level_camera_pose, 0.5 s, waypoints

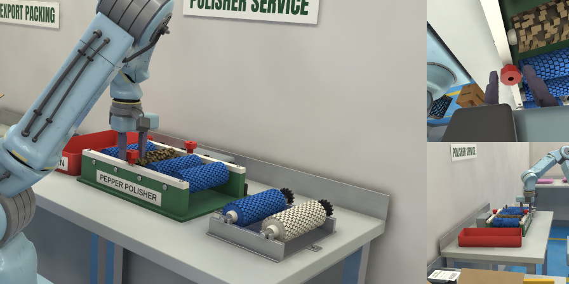R -174 303 1161, 0 100 0, 72 0 69, 41. Camera 404, 2 22 98, 100 -7 0
R456576540500600500572500569041

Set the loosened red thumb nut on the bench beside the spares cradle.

R455576545500600500595500469041
